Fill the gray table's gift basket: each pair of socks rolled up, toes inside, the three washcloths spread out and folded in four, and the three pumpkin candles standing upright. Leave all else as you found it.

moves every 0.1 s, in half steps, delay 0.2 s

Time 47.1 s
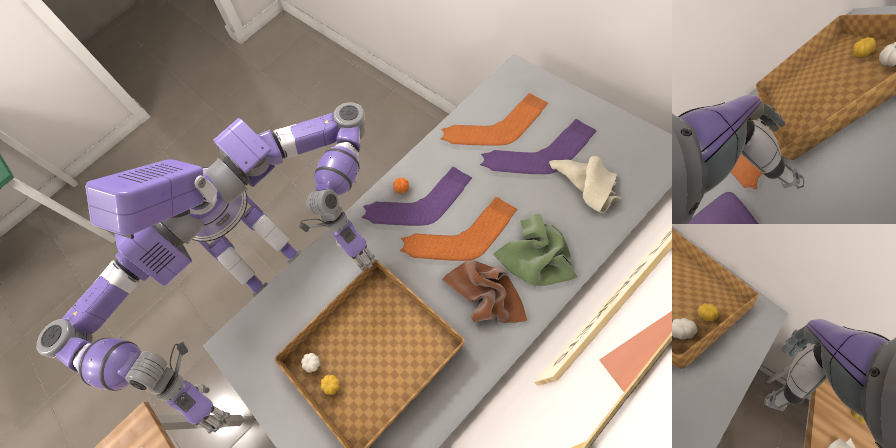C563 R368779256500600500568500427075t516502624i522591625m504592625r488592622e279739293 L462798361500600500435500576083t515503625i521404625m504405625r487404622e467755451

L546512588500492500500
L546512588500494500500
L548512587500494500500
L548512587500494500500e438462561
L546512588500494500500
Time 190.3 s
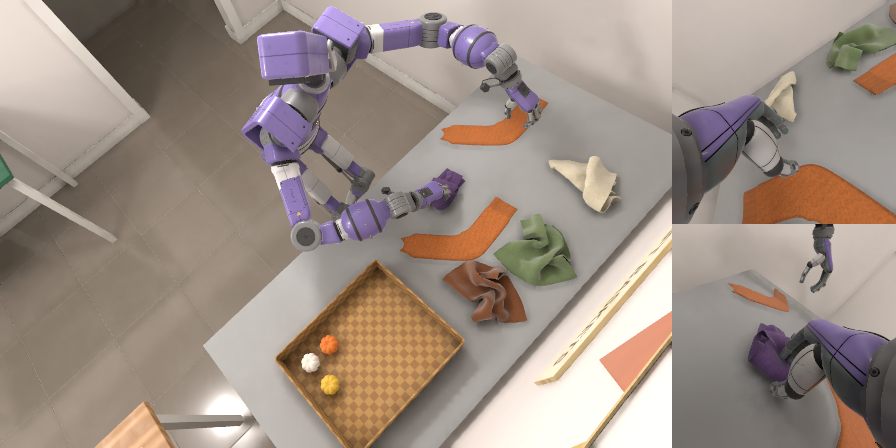C563 R527825416522597514582474552039t515520624i521574625m504575625r487573621e427786374 L599798466500600500423500564047t515484624i521422625m504422625r487422622e538761542

Ri500501500m501500500
Ri501500500
Ri500499500
hold
Rt500505500i500495500m500495500r500496500
Ri500495500
Ri500495500m499495500r500496500
Rt500504500i500495500m499495500r500496500
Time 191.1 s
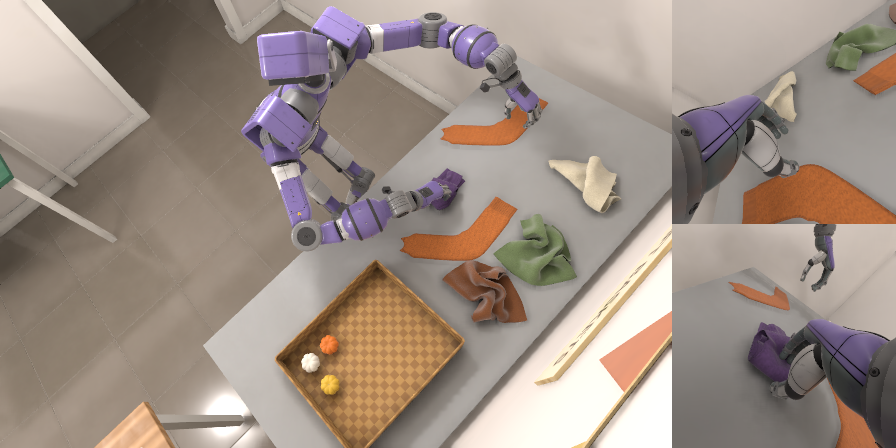C563 R527825416521597514582475552038t515520624i521573625m505574625r487575621e427786374 L599798466500600500423500564047t515484624i521422625m504422625r487422622e538762542

Ri500495500m500495500r500496500
Rt500504500i500494500m500495500r500496500
Rt500504500i500494500m500495500r500496500
Rt500504500i500494500m500495500r500496500
Rt500504500i500493500m500495500r500496500
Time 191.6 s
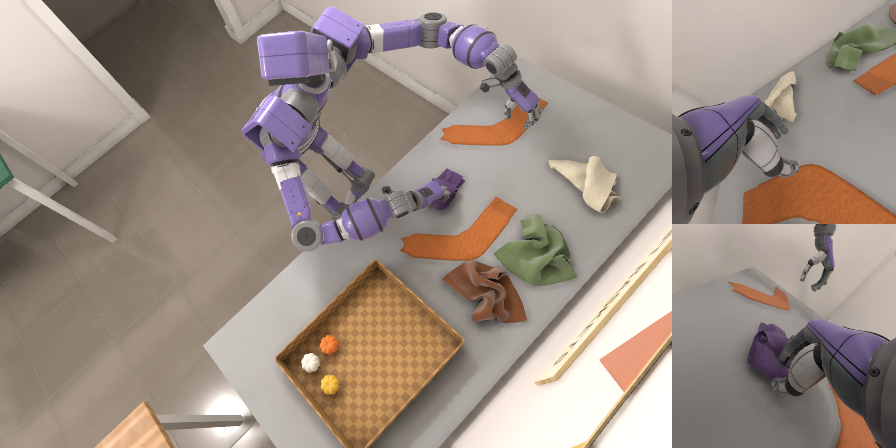C563 R527825416521597514582475552025t515527624i521567626m504566625r487568621e427786374 L599798466500600500423500564047t515484624i521422625m504422625r487422622e538762542

Rt499504500i500492499m500495500r500496500
Rt499504500i500492499m500494500r500496500
Rt500505500i500492499m500494500r500496500
Rt500505500i500493500m500494500r500496500
Rt500506500i500493500m500494500r500496500
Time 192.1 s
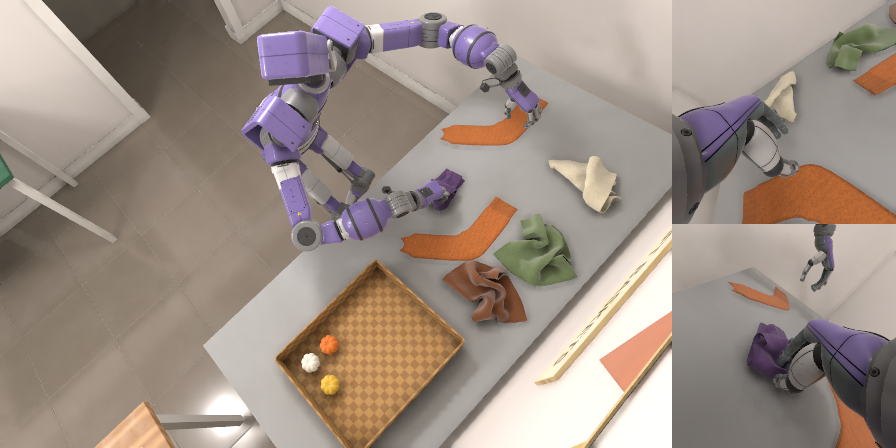C563 R527825416521597514582475552011t515532624i521558626m504558626r487561621e427786374 L599798466500600500423500564047t515484624i521422625m504422625r487422622e538761542

Rt500507499i499492498m500493499r500496500
Rt500505499i499492498m500492499r500496500
Rt501510498i499494498m501496498r500492500
Rt501516496i499492497m501495497r500492500
Rt502520494i499490496m501495496
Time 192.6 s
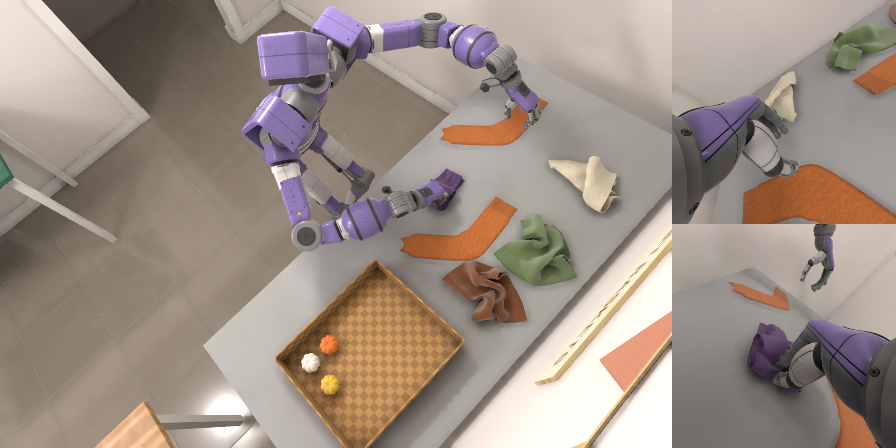C563 R527825416521597514582475552005t514532626i521551626m503552627r487555621e427785374 L599798466500600500423500564047t515484624i521422625m504422625r487422622e538762542

hold
hold
hold
hold
R506490504493498511500
R510478509486496522500
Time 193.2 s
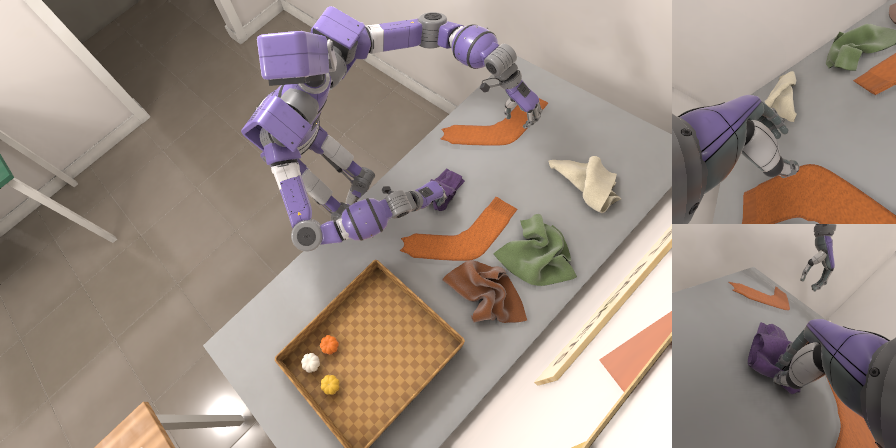C563 R527825416521597514582475552003t515534626i521552626m504553626r487548622e427785374 L599798466500600500423500564047t515484624i521422625m504422625r487422622e538761542

R512472511482496527500
R511470509480496528500
R512470511480494528500
R513470514481492525500
R515474514482490523500
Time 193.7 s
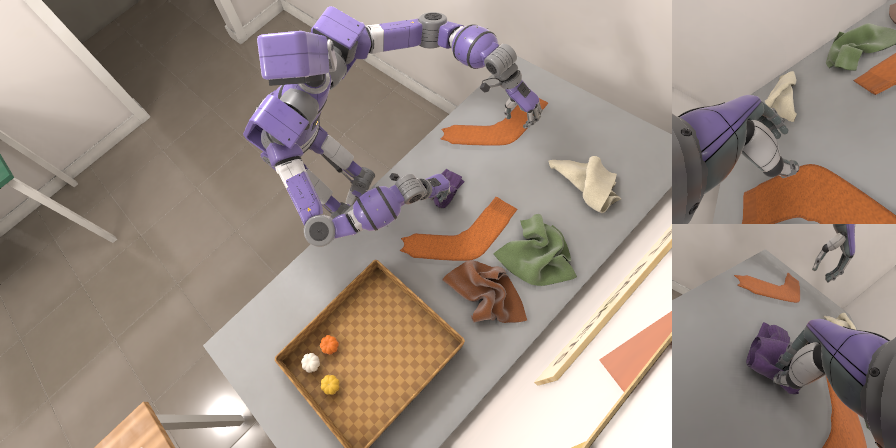C563 R528820417501600501583499556003t515534626i521552626m504552626r487548622e438781375 L599798466500600500423500564047t515484624i521422625m504422625r487422622e538761542

R516472516482490523500
R517476518482488523500
R518478521482488521500
R518484521481486519500
R520486523483484518500
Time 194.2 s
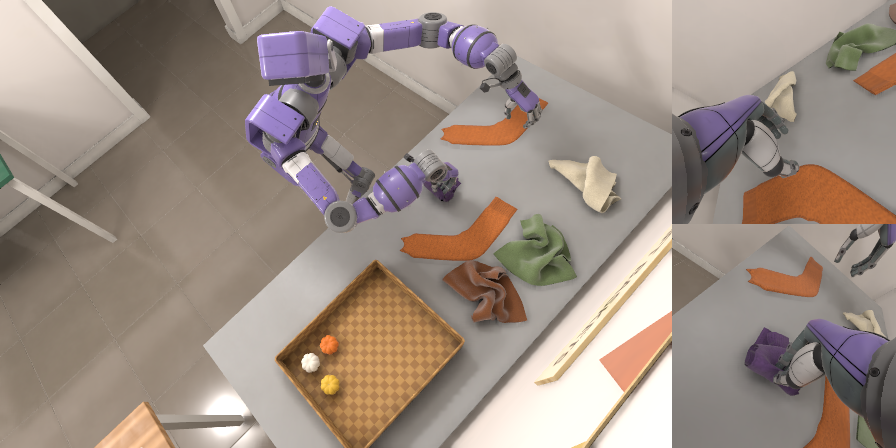C563 R532813421481597484575525562003t515534626i521552626m504552626r487547622e456772380 L599798466500600500423500564047t515484624i521422625m504422625r487422622e538761542

R522488526483484518500
R522490528481484519500
R520494527482482517500
R520498527484482514500
R519504525486482509500
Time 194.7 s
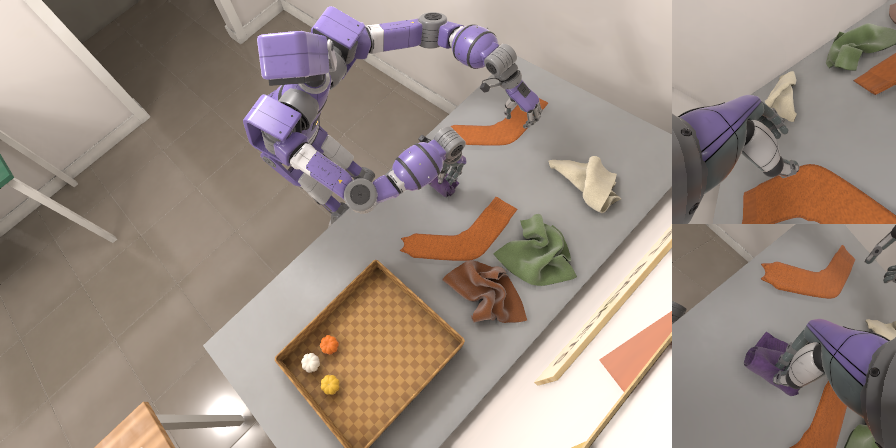C563 R536810426469589466560547565003t515534626i521552626m504552626r487547621e472765391 L599798466500600500423500564047t515484624i521422625m504422625r487422622e538761542

R522506526486482509500
R521508525488484508500
R519510525490484508500e527484548
R516516522491486505500e522482541
R515518520492488503500e518484536
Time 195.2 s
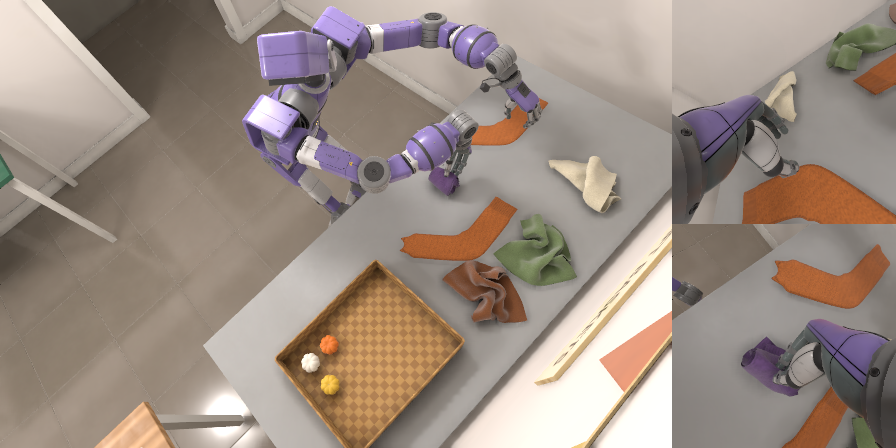C563 R541811433467581451544559567003t516534626i521552626m504552626r487547621e482761405 L599798466500600500423500564047t515484624i521422625m504422625r487422622e538761542

R515522518494492502500e517494537
R515522518496492501500
R511524513
R508528510
R507530508
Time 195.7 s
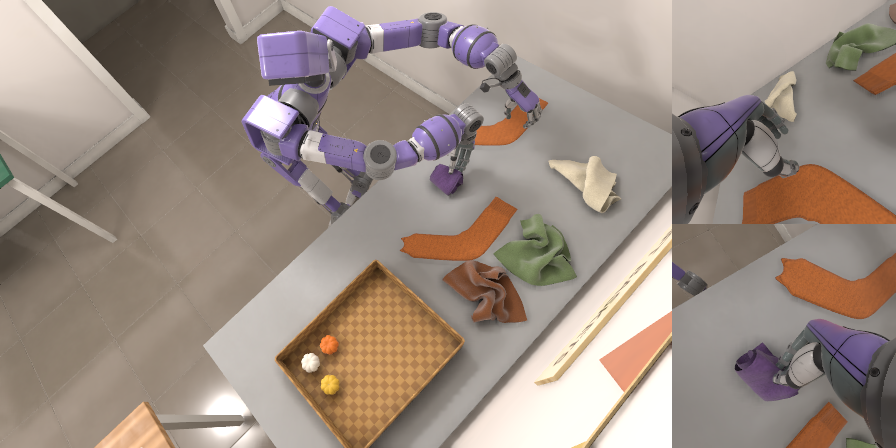C563 R545816437470577443536564568003t516534626i521552626m504552626r487547621e487758416 L599798466500600500423500564047t515484624i521422625m504422625r487422622e538761542

R507528508
R504518505
hold
hold
hold
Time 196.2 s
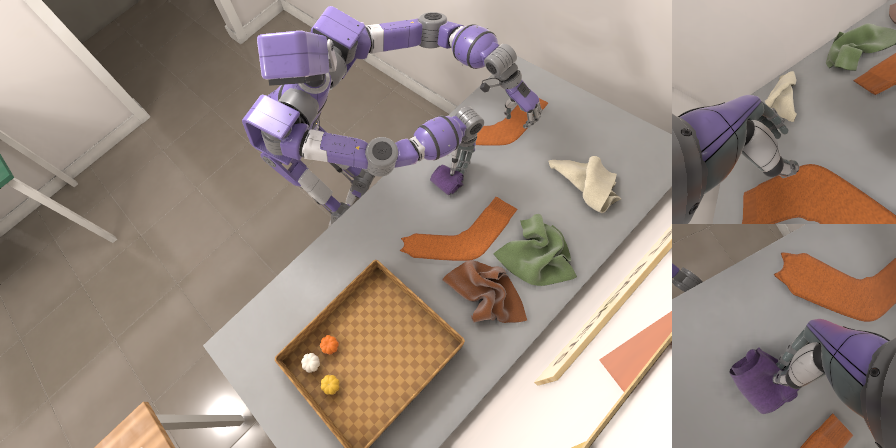C563 R547822439470577443536564568003t516534626i521552626m504551626r487547621e488761420 L599798466500600500423500564047t515484624i521422625m504422625r487422622e538761542

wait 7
Rt500517494m500495498
R500502500502500499500t500514496i500493498m500497499r500502500
Rt499505498i500502499m500504499r500508500
R501502502502500499500i500503499m500503499
R501502502502500499500t499499498i499509499m500509499r500511500
Rt499502499i499504499m500504500r500504500
R500502500504500499500t499496499i499509499m500508500r500507500
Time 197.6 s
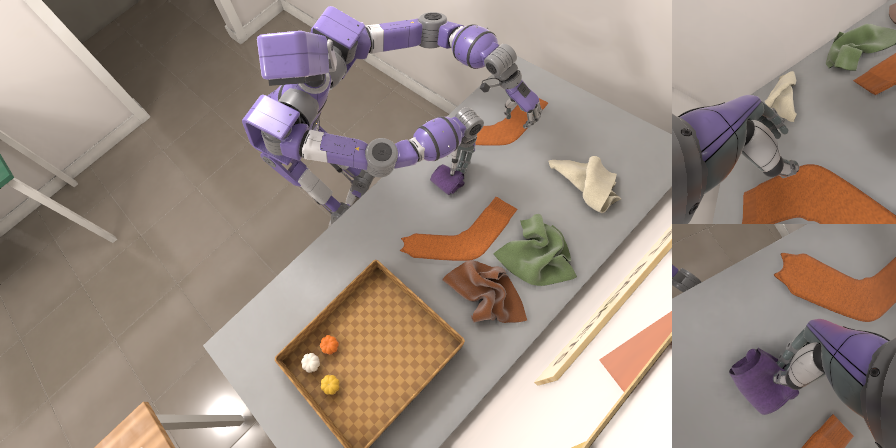C563 R547822439470577444537563568005t516535625i521555626m504555625r487553621e488761420 L599798466500600500423500564047t515484624i521422625m504422625r487422622e538761542

R503498501506500498500t499496500i500504500m500503500
R504486505515500493500t500490500i500507501m500507500r500508500
R505474509525500487500t500494500i501502500m500503500r500504500e485492450
R501472504528502484500t500494500i500505500m500506500r500507500e478488436
R496472495528504484500t500498500i500502500m500503500r500503500e473494433
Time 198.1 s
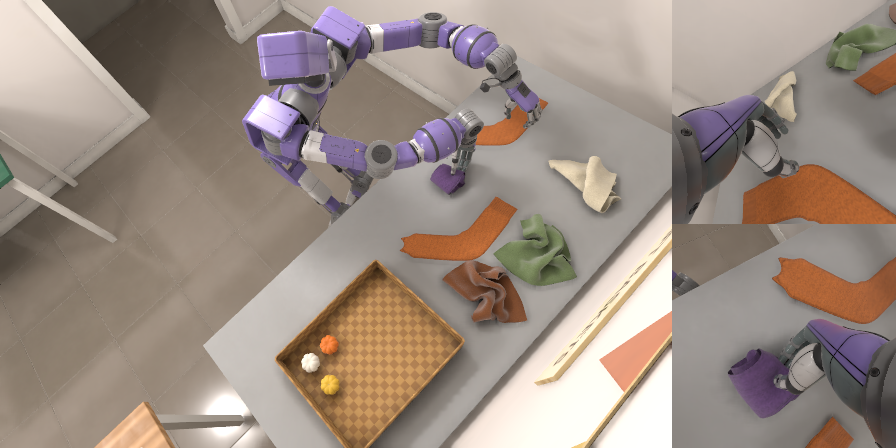C563 R547821440472581448538558572019t515530624i521564625m504564625r487564621e487762417 L599798466500600500423500564047t515484624i521422625m504422625r487422622e538761542

R494476489527508485500t500495500i500506500m500506500r500506500e468506435
R492480484527510485500t500497500i500503500m500503500r500503500e464512436
R490480482527510485500t500495500i500506500m500505500r500505500
R490480482525508487500i500503500m500503500
R490486484520508489500t500495500i500505500m500505500r500505500
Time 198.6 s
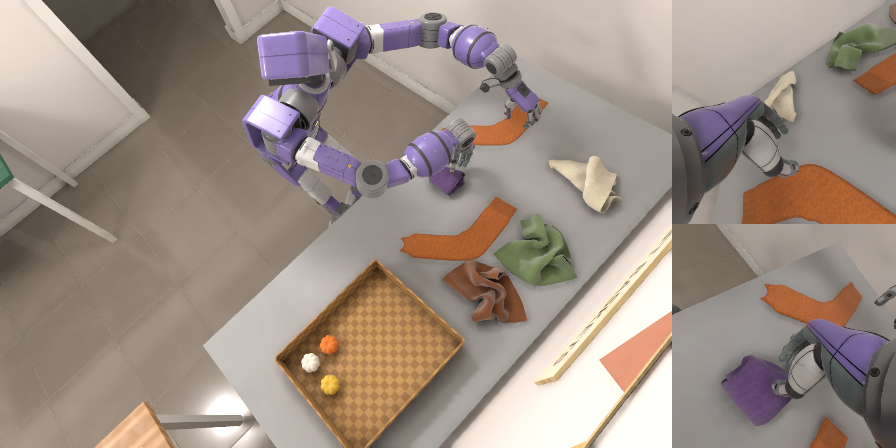C563 R547815440484594471549533581034t515523624i521571625m504571625r487572621e480761401 L599798466500600500423500564047t515484624i521422625m504422625r487422622e538762542

R491492486514508491500t500497500i500502500m500503500r500503500
R490498489511508494500t501495500i500505500m500505500r500505500
R490500491507506496500t501497500i500503500m500502500r500502500
R490502491507506496500t500494500i500506500m500505500r500505500
R490504489507506496500t500498500i500502500m500502500r500502500
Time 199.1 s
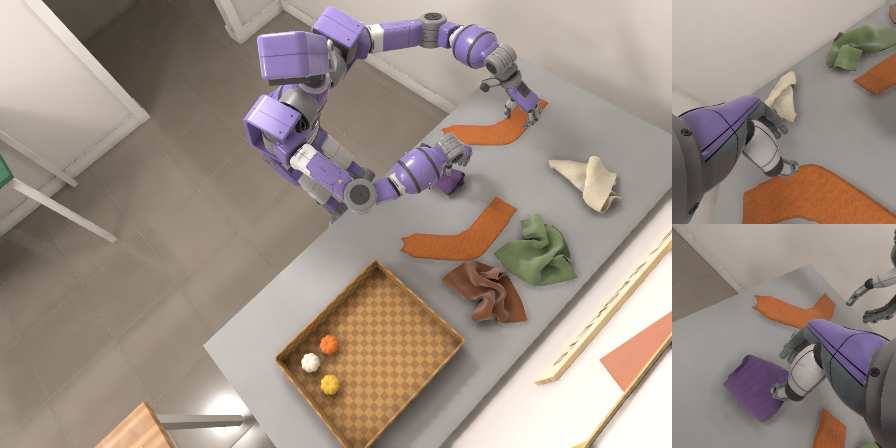C563 R545812436492599488557515581045t515517624i521577625m504577625r487578621e471765390 L599798466500600500423500564047t515484624i521422625m504422625r487422622e538762542

R490502489505506496500t500495500i500505500m500505500r500506500
R490502491505504496500t500498500i500502500m500502500r500502500
R490502491505506496500t500494500i500506500m500506500r500506500
R490502491507506496500t500498500i500501500m500502500r500501500
R492502488507506496500t500494500i500506500m500506500r500506500
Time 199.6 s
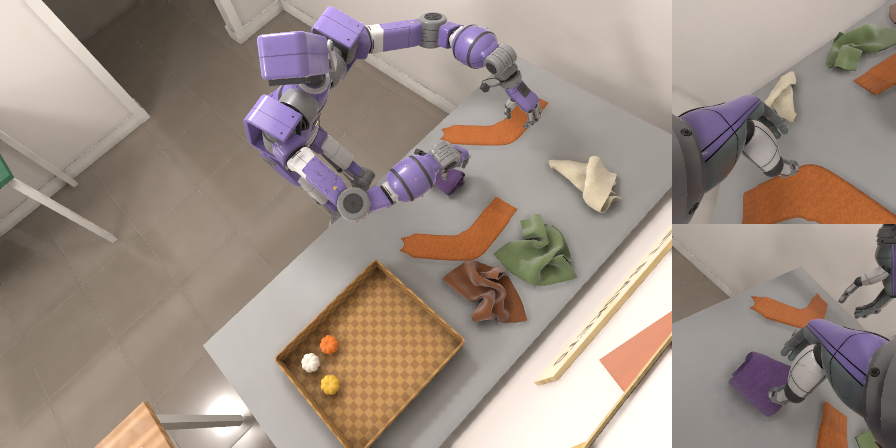C563 R542812434495600493561509579057t515511624i521583625m504583625r487584621e466768386 L599798466500600500423500564047t515484624i521422625m504422625r487422622e538762542

R490502489505506496500t500498500i500501500m500501500r500502500
R490502489505506496500t500493500i500506500m500506500r500506500
R490502491505504496500
hold
Rt500499500
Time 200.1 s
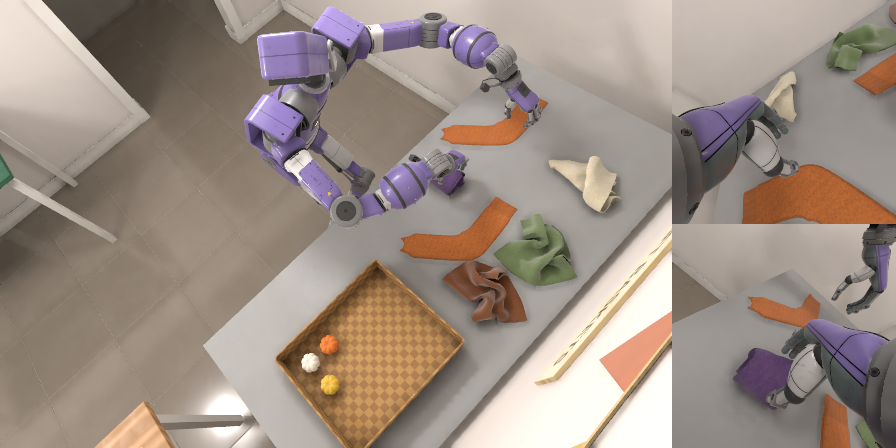C563 R540813431499600498566502575069t515505624i521589625m504589625r487590622e460770382 L599798466500600500423500564047t515484624i521422625m504422625r487422622e538762542

R500500500
hold
Rt500498500i500502500m500502500r500502500
R501504502i500503500m500503500r500503500
R501508504i500502500m500502500r500502500
R500510506t500497500i500503500m500503500r500504500
R499508504502498499500t500498500i500502500m500502500r500502500
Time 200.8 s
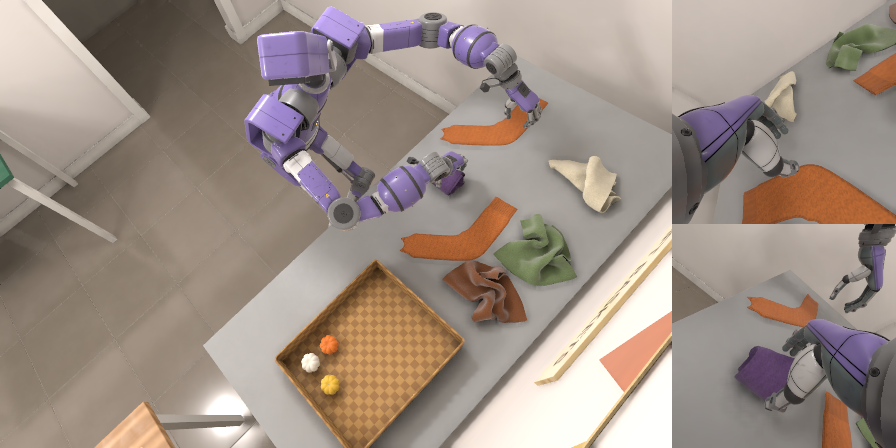C563 R540813431500600500566500575080t515499624i521594625m504595625r487595622e459771381 L599798466500600500423500564047t515484624i521422625m504422625r487422622e538762542

R499508504t500495500i500504500m500505500r500504500
R501508504500498500500t500498500i500501500m500502500r500501500
R502508506t500495500i500505500m501505500r500505500
R500508506500498500500t500498500i500502500m501502500r500502500
R499510504t501496499i500505499m500505500r501506500
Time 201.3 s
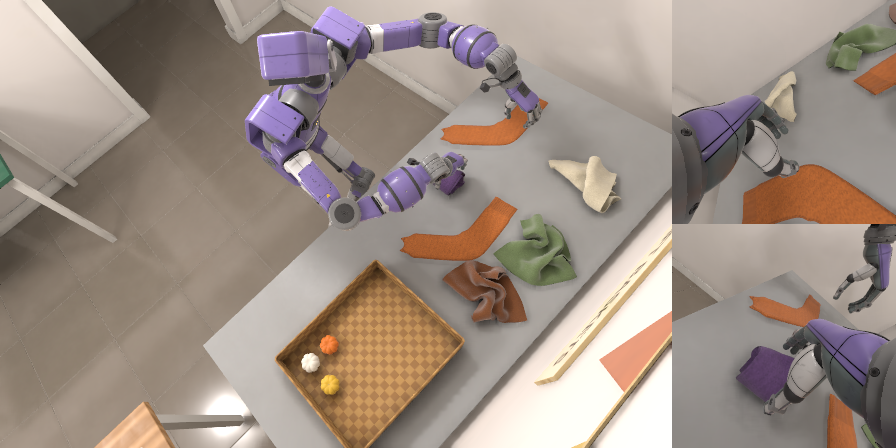C563 R540816432500600500565500576089t515494624i521598625m504599625r487599622e459772382 L599798466500600500423500564047t515484624i521422625m504422625r487422622e538762542

R499510504t501498500i500502500m500503500r501503500
R501518502t500497499i500503499m500503500r500503500
R501526502t500499500i500499500m500501500r499500500
R500532500t500499500i500502499m500502500r500502500
R500530500499498498500i500504499m500501500r500501500
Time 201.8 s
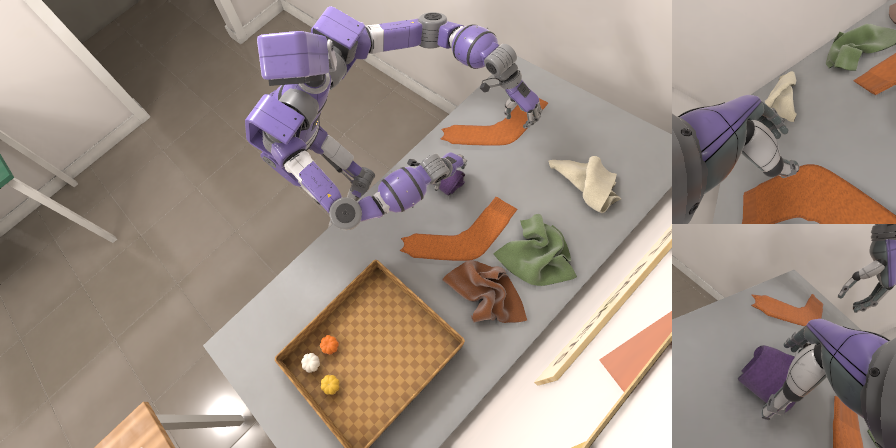C563 R540819433500600501565500576096t515490623i521602625m504604625r488605622e459774383 L599798466500600500423500564047t515484624i521422625m504422625r487422622e538762542

R500530500t500499500i500506498m500501500r500502500
R500528500500500500500
R500518500
hold
hold
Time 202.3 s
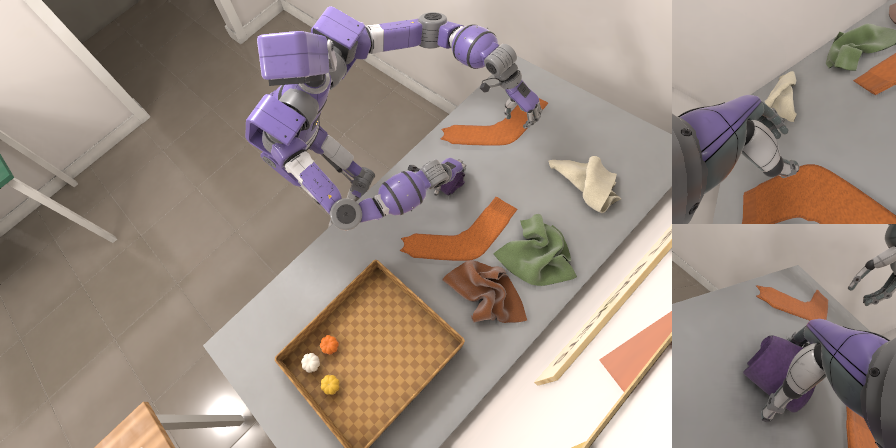C563 R540827433500600500564500576096t515488623i521603625m504606625r487607622e458777384 L599798466500600500423500564047t515484624i521422625m504422625r487422622e538762542

R500500500
Rt500504501i500498500m500497500r500497500
Rt500510501i500492500m500492500r500491500
Rt500514501i500490500m500488500r500488500
Rt500512501i500492499m500488500r500489500
Ri500491499m500488500r500488500
Ri500489500m500488500r500488500
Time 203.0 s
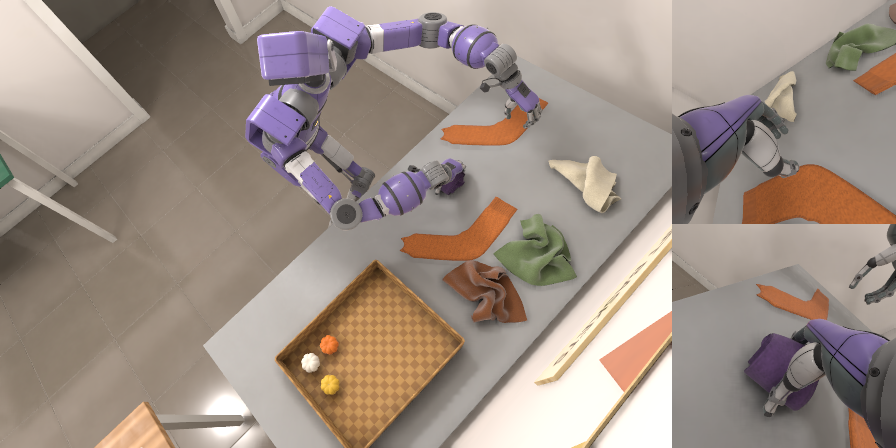C563 R540827433500600500564500576085t515496624i521594626m504598625r487598622e458778384 L599798466500600500423500564047t515484624i521422625m504422625r487422622e538762542

Rt500502498i500488500m500488500r500488500
Rt500507499i500490500m500489500r500489500
Rt500509500i500495500m500495500r500495500
Rt500511500i500497500m500497500r500496500
Rt500502500i500498500r500494500
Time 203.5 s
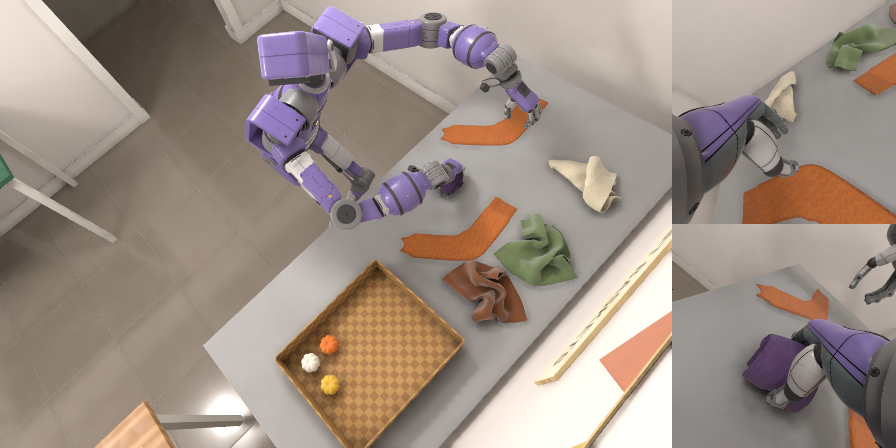C563 R540827433500600500564500576057t515507625i521578625m504579625r487579622e458778384 L599798466500600500423500564047t515484624i521422625m504422625r487422622e538762542

Rt500504500i500495500m500496500r500492500
Rt500503499i500494499m500495499r500493500
Rt500505499r500495500
Rt500505500i500496500m500496500r500496500
Rt500503500r500496500
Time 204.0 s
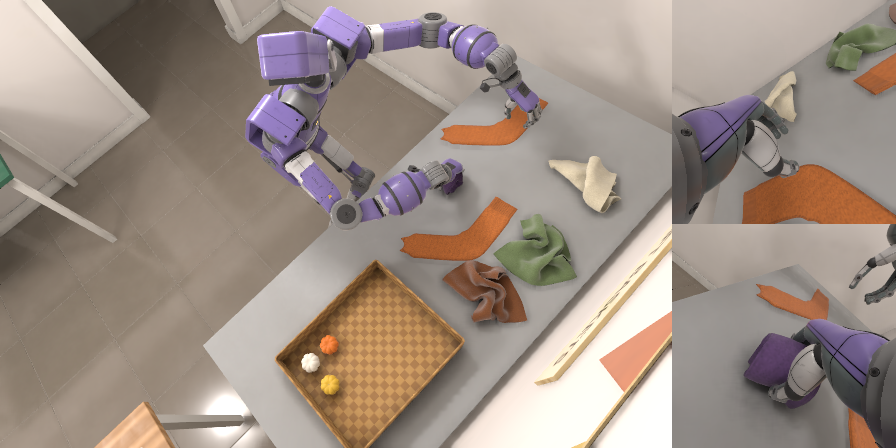C563 R540827433500600500565500576043t515515625i521572625m504573625r487570622e458778384 L599798466500600500423500564047t515484624i521422625m504422625r487422622e538762542

Ri500497500m500497500
Rt500502500i500497500m500497500r500496500
Rt500501500
Rm500498500r500497500
Rt500502500i500498500m500498500r500497500
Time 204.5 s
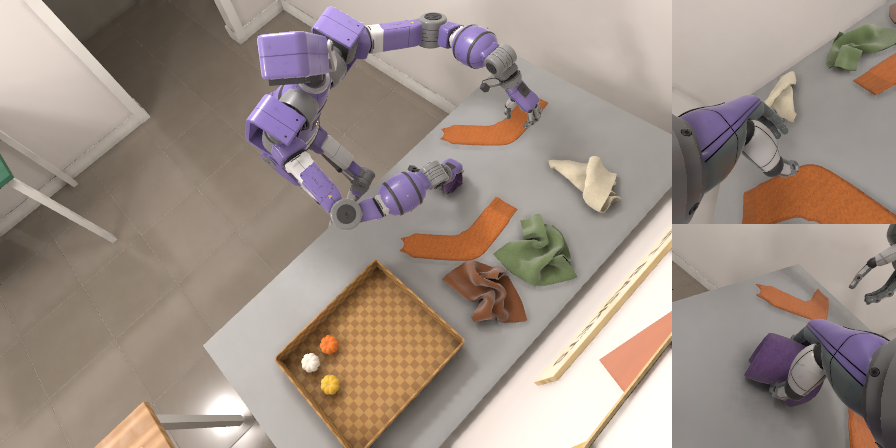C563 R540827433500600500564500576035t515518624i521568625m504569625r487565622e458778384 L599798466500600500423500564047t515484624i521422625m504422625r487422622e538762542

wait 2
Rm500498500r500498499
Ri500499500
Rt500503500i501500500m499500500r500501500
Rt500504500i500502500m500503500r500506500
Rt500505500i500504500m500504500r500509500
Rm500504500r500508500
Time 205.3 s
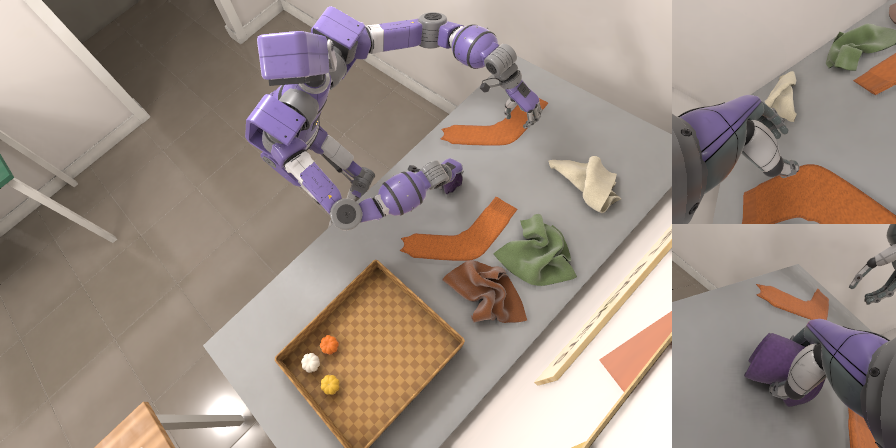C563 R540827433500600500564500576032t515519625i521566625m504566625r487561622e458778384 L599798466500600500423500564047t515484624i521422625m504422625r487422622e538762542

Rt499504500i500503500m500502500
hold
hold
R500496500t500502499
R500490500t500502499i500499500
R500482500e502486493
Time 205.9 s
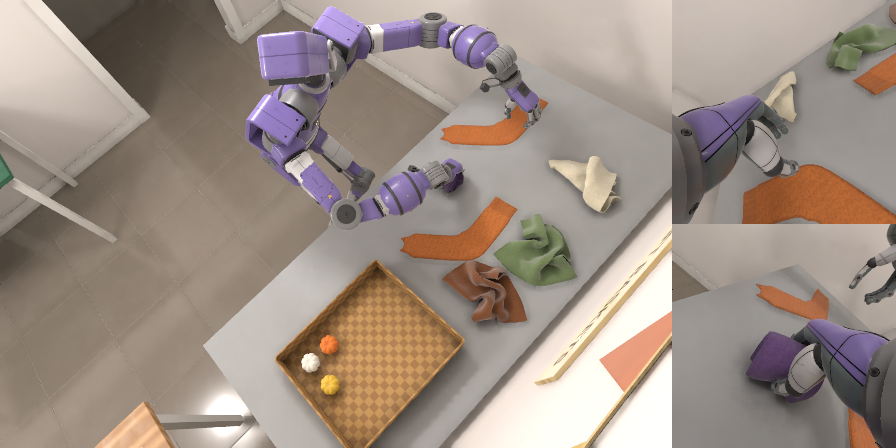C563 R540827433500600500564500576032t515523625i521571625m504570625r487571622e458778384 L599798466500600500423500564047t515484624i521422625m504422625r487422622e538762542

R500476500
R500470500
R499464498
R500462494500504500500
R500462487500510500500
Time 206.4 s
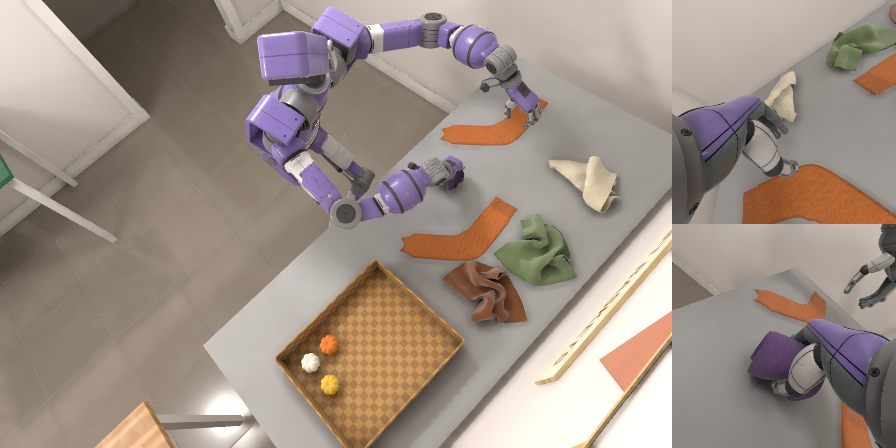C563 R540822433500600500564500576031t515525624i521570625m504570625r487571622e459775383 L599798466500600500423500564047t515484624i521422625m504422625r487422622e538762542

R497464480500518500500
R497462472500524500500t500500501
R496462463500530500500
R495462461500532500500
R497462459500534500500t501500500
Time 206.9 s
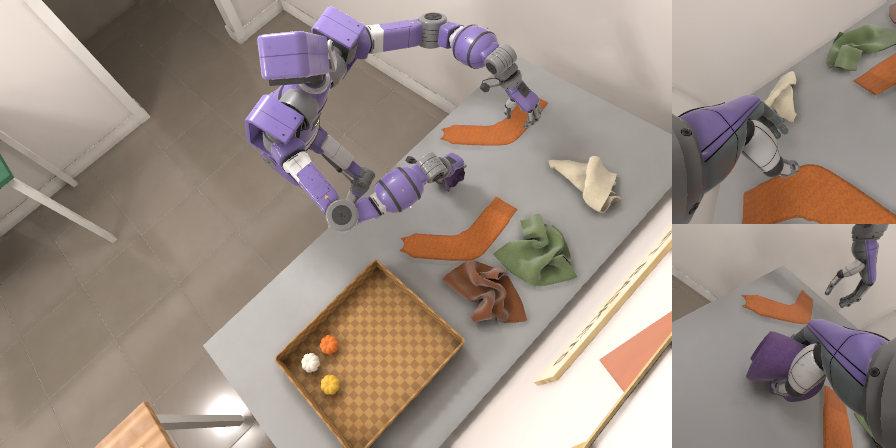C563 R539812429500600500573500568031t515524624i521570625m504570625r487571622e457771380 L599798466500600500423500564047t515484624i521422625m504422625r487422622e538762542

R497464459500534500500
R499466458500534500500e483476482 L497500499
R503472459500534500500e487476486 L492498496500502500500
R512476456500534500500 L485496494500504500500
R521484455500534500500t500500499 L478494492500504500500
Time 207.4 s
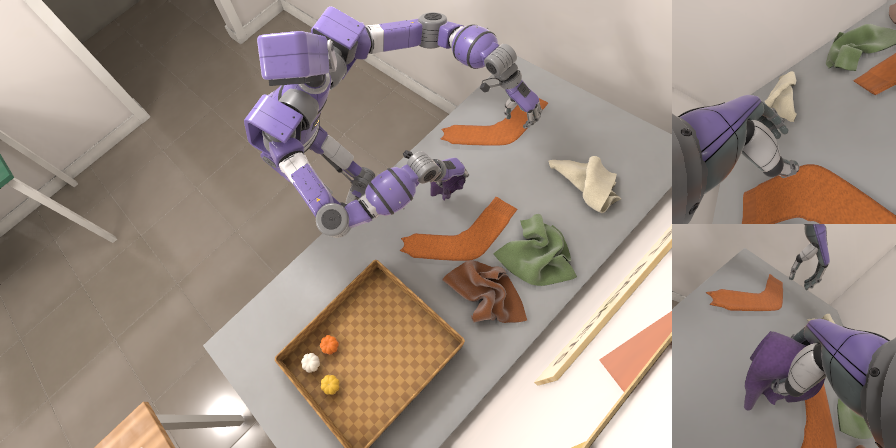C563 R538803419500600500590500544032t515524625i521570625m504570625r487571622e451766374 L599798466500600500423500564047t515484624i521422625m504422625r487422622e538762542

R526490453498534501500 L473492490500504500500
R533494453498534501500 L469490489500506500500
R535496452500534500500 L466490488500508500500
R535496452500534500500 L466492488501508502500
R535496452499534498500 L468492486501508502500
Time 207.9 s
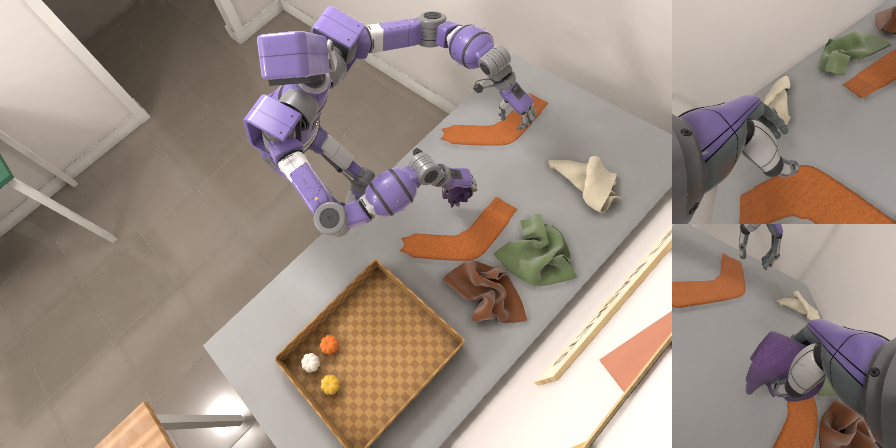C563 R544799407500600500599500514032t515523624i521570625m504570625r487571622e452763374 L593796464501600500426500567047t515484624i521422625m504422625r487422622e537761543

R537496452499534498500 L468490486500506500500
R534496451500534500500 L466490486500506500500
R535496452498534501500 L466490488500508500500
R535496452497534499500 L466490488500508500500
R535496454497532499500e529482518 L468492487500506500500
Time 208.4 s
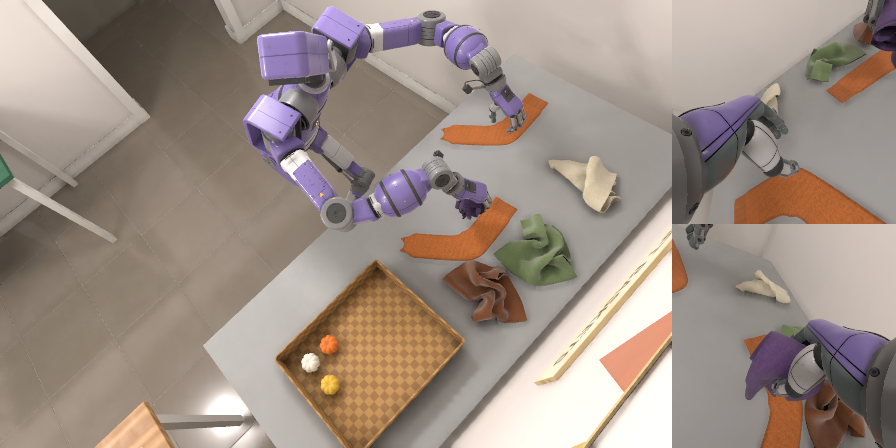C563 R553798394500600501599500484032t515523624i521570625m504570625r487571622e457761377 L585794460500600500430500571047t515484624i521422625m504422625r487422622e537761544

R532496458500530500500 L471492489501506502500
R528496463500526500500t500500501 L473492490499506503500
R517500475499518498500 L483494493498504501500
R511498484497512499500 L488496496
R505500490t500501500 L493498498500502500500
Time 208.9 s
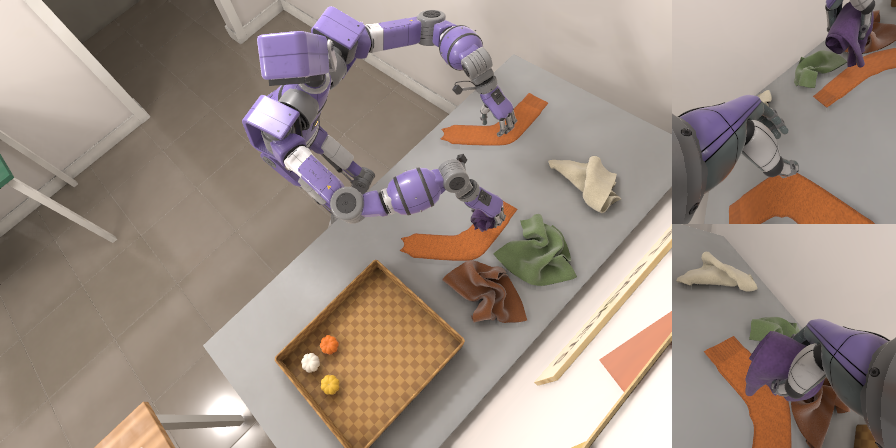C563 R561797383499600501590501457032t515523624i521570625m504570625r487571622e465758382 L577791457500600500435500576047t515484624i521422625m504422625r487422622e537761545

R503500497500502500500
hold
hold
hold
hold
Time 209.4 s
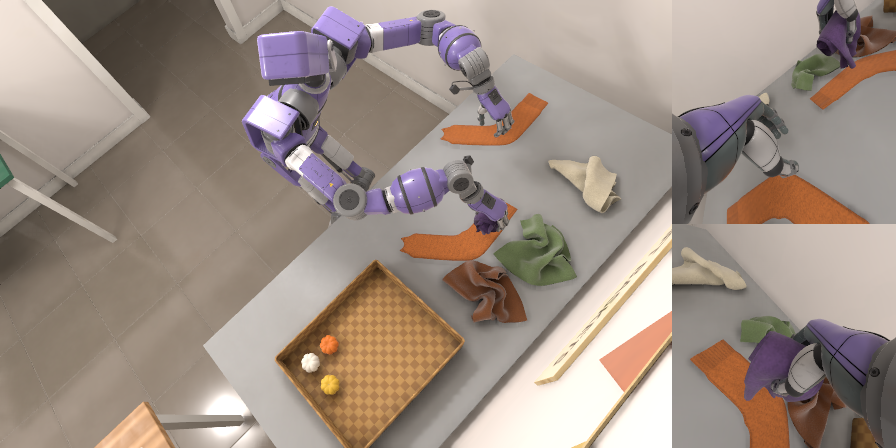C563 R563797380500600500588500452032t515523625i521570625m504570625r487571622e467757383 L575791457500600500436500577047t515484624i521422625m504422625r487422622e537761545

hold
R499498503500496500500t499501499
R497498505500492500500
R496498506500486500500
R494498508500480500500
R491496511500474500500
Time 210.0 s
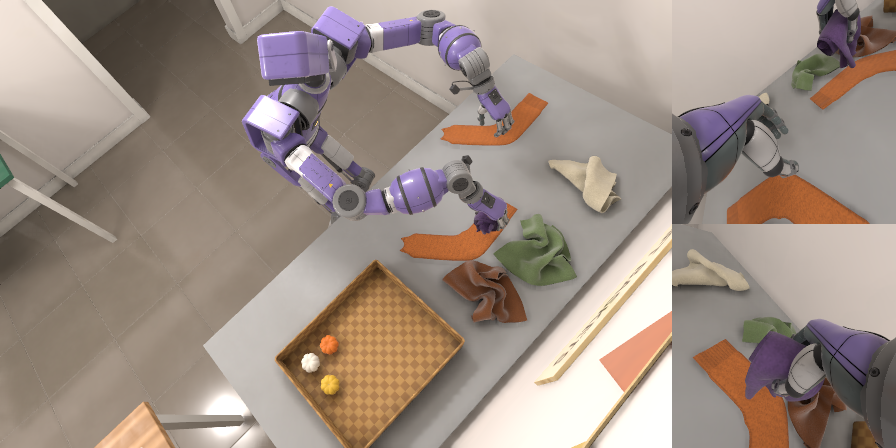C563 R563797381500600500589500455031t515524624i521570625m504570625r487571622e466758383 L575791457500600500436500577047t515484624i521422625m504422625r487422622e537761545

R490494514500470500500
R489494512500468500500t501500500
R490494514500468500500
R489494512500466500500
R490496514500466500500
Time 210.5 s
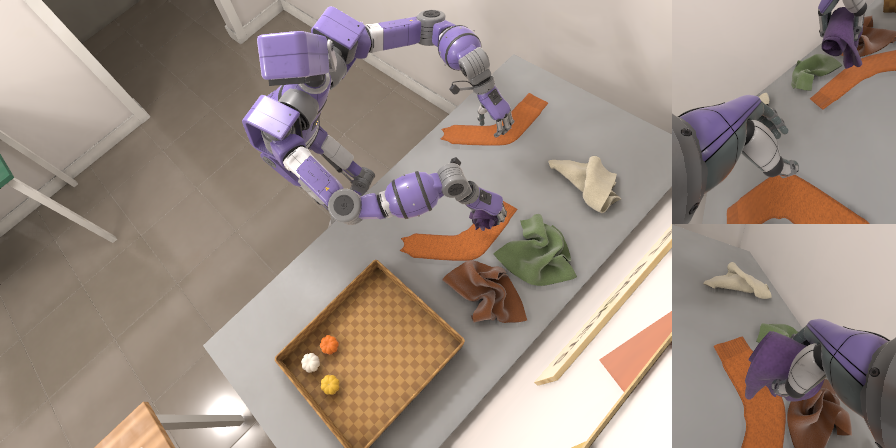C563 R560796384500600500598500479031t515524624i521570625m504570625r487571622e463758380 L575791457500600500436500577047t515484624i521422625m504422625r487422622e537761545

R490496514502468499500
R490496514502468499500
R491494511501468502500
R491494511501468502500
R490494514500468500500
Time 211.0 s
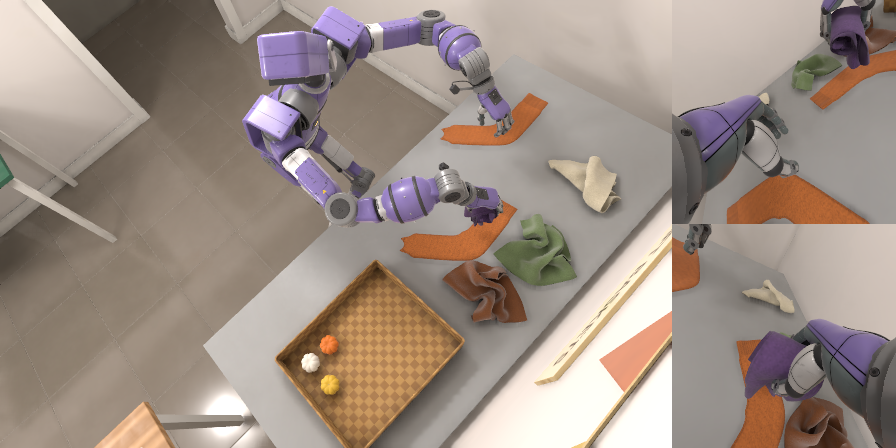C563 R558795388501600500600499509032t515524624i521570625m504570625r487571622e461759379 L575791457500600500436500577047t515484624i521422625m504422625r487422622e537761545

R490496514500468500500
R490494514500468500500
R490494514500468500500e507492502
R490496514500468500500e505492503
R489494512500468500500
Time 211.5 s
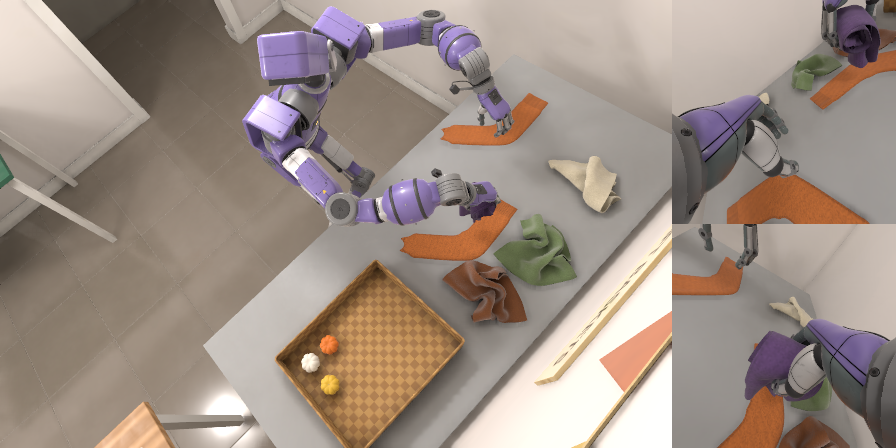C563 R555793391501600500593500537032t515524624i521570625m504570625r487571622e461759379 L575791457500600500436500577047t515484624i521422625m504422625r487422622e537761545

R490496514501468502500
R490496514501468502500
R492494513500468500500
R491494511500468500500
R491496511500472500500
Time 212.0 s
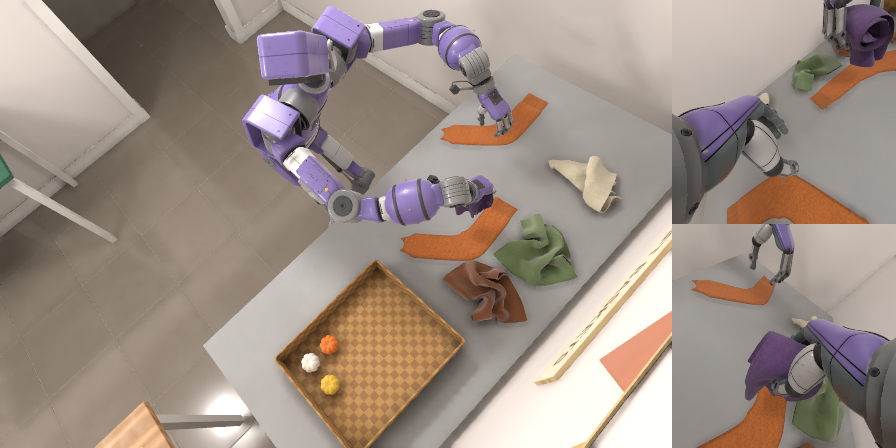C563 R552792395500600500578500562032t515524624i521570625m504570625r487571622e463758381 L575791457500600500436500577047t515484624i521422625m504422625r487422622e537761545

R493496511500476500500
R494496508500482500500
R496498506501488502500
R498500501
hold
